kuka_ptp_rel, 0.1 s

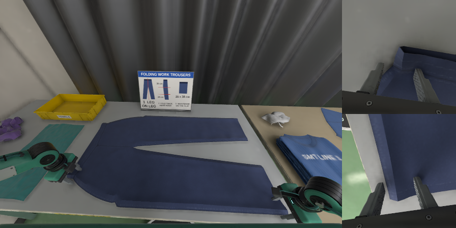R joints 93 112 -128 139 -120 68 -54, 230 -454 20, 0 0 -100, 100 -4 0, 51. L joints 70 93 -99 123 74 -65 -59, 357 479 19, 0 0 -100, 100 -5 0, 53. Torso joints 632. Base. Head 0 42. Camera 135 0 630, 74 0 -67, 0 -100 0

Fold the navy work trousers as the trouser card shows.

L: PTP_REL {A1 -0.11, A2 -0.07, A3 -0.08, A4 -0.10, A5 -0.09, A6 0.17, A7 0.02}
